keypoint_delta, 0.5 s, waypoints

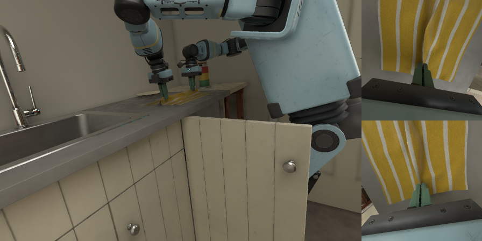R 54 121 1106, -5 99 -9, -82 1 57, 2. L -89 120 895, 8 99 11, 83 0 -55, 2. Base. Camera 1064, -3 26 96, 99 12 0

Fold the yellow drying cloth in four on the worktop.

R502466499495500504502500499 L500467499497500503504500498 B499500500
